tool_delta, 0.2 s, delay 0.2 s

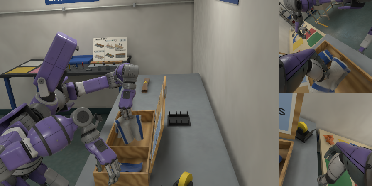R -153 595 745, -9 100 4, 79 10 -61, 59, tips 15 10 124, 21 84 125, 4 84 126, -13 84 122. L -98 563 1123, 6 98 19, 28 -20 94, 0, tips 16 -38 125, 21 -53 126, 5 -50 126, -12 -47 122. Base. Camera 1628, -2 37 93, 100 6 0

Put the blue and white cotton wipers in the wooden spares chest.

R496500500502499491501t500500500i500500500r500500500 L490455513495498503500t503467484i498520491m499509496r500500500 B500500500
